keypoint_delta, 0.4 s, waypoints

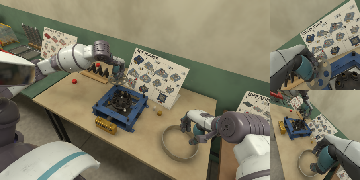R 257 528 319, 0 100 -1, -14 0 99, 36, tips 21 30 153, 33 87 155, 9 86 154. L -73 585 765, 0 100 0, -45 0 -89, 15, tips 22 -39 153, 34 -74 154, 9 -75 154. Base. Camera 768, 4 68 74, 100 -6 0

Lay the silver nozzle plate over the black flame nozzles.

R500500500501500495499500504t500500500i500500500m500500500 L536510380507500514494500487t501481494i498508497m499510496 B500500500
